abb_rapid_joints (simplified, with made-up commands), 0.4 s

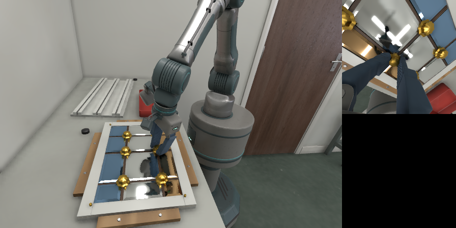R joints -49 25 108 -14 52 -152, 391 345 35, 10 -17 -98, 49 -85 20, 22. Torso joints 44. Base. Camera 440 808 405, -17 -86 -48, -99 15 8
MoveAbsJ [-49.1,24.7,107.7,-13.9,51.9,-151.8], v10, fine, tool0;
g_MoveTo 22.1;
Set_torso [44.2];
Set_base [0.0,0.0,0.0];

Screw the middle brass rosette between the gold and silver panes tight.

MoveAbsJ [-48.4,26.2,105.2,-10.8,56.1,-134.3], v40, fine, tool0;
g_MoveTo 0.1;
Set_base [0.1,0.0,0.0];
